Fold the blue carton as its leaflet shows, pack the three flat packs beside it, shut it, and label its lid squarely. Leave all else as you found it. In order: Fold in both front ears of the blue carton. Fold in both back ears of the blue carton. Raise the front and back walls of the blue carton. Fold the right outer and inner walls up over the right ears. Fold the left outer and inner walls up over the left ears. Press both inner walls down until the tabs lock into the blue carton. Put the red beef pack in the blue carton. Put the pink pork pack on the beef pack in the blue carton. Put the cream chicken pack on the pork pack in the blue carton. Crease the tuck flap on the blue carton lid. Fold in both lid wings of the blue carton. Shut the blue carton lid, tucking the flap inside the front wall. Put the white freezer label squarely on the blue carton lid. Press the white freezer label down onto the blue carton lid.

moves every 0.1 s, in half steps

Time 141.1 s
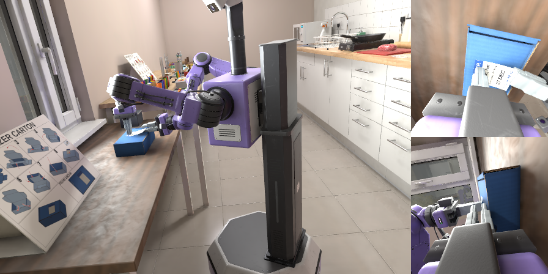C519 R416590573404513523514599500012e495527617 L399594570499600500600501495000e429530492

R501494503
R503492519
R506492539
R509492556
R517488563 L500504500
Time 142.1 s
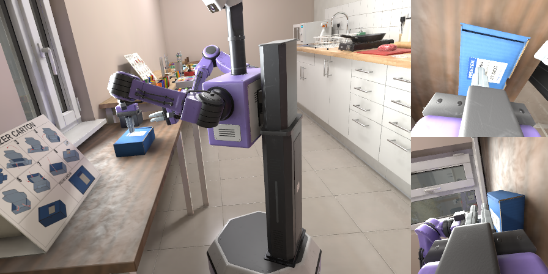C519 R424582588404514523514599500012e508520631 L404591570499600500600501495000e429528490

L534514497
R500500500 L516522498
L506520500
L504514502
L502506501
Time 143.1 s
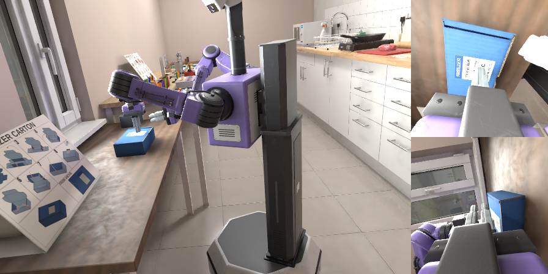C519 R424582588404514523514599500012e509520631 L412592569499600500600501495000e430526488

L536514497
L518522499
L507522499
hold
L502506501
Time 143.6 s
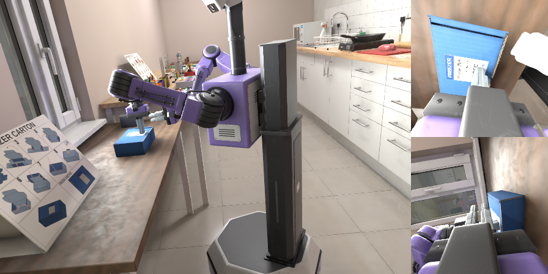C519 R424581588404514523514599500012e509520631 L415594569499600500600501495000e430526487

L502492501
L502480501
L502478501
hold
hold
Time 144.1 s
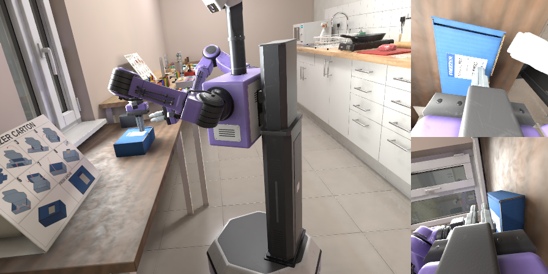C519 R424582588404514523514599500012e509520631 L415592569500600500600500495000e430524487

hold
hold
R501486503500500500540 L502458486500498500540
R500470504500500500540 L506420466500496500540e512468461
R501456507500500500540 L511408427500492500540e515462422
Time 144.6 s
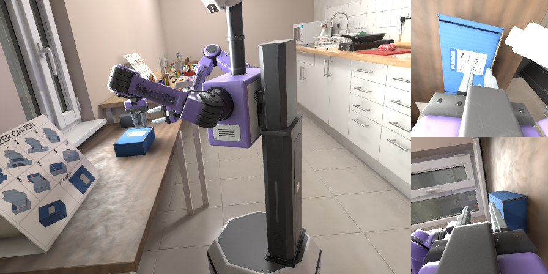C519 R424579589404514523514599500052e510519631 L415585566500600500600500496040e431522485

R501452507500500500525 L517426390500486500540
R501452507 L519448365500484500530
R500452506 L520458352500480500500
R500452506 L521462349498480499500e537502353
R501454507 L523466356499482497500e539516363
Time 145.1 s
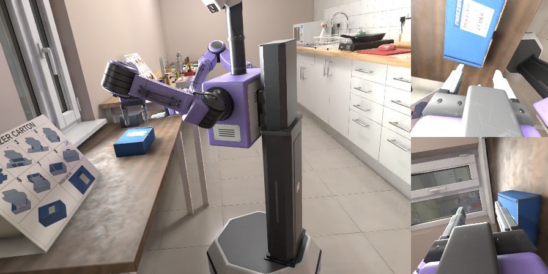C519 R424570590404514523514599500070e516515634 L419574540499600501600501508070e436517461

R500466504 L517476395499486497500
L511488437
hold
hold
hold
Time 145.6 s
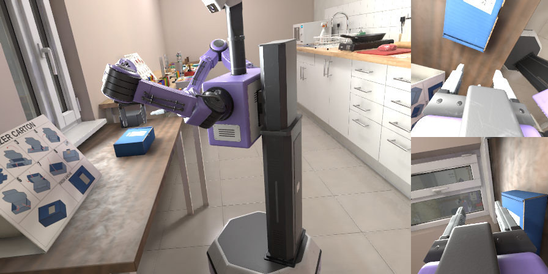C519 R424567590404514523514599500070e518514635 L420572530500600500599500512070e440520448

hold
hold
hold
hold
hold
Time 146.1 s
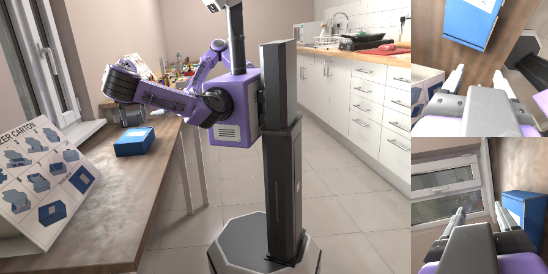C519 R424567590404514523514599500070e518514635 L420572530500600500599500512070e440520448

hold
hold
hold
hold
hold
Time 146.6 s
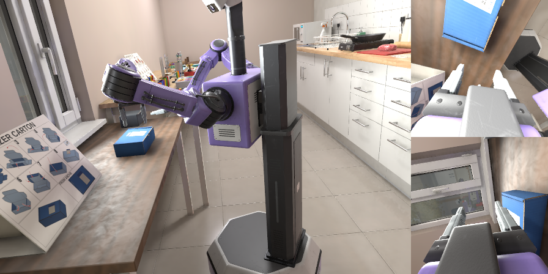C519 R424567590404514523514599500070e518514635 L420572530500600500599500512070e440520448

done
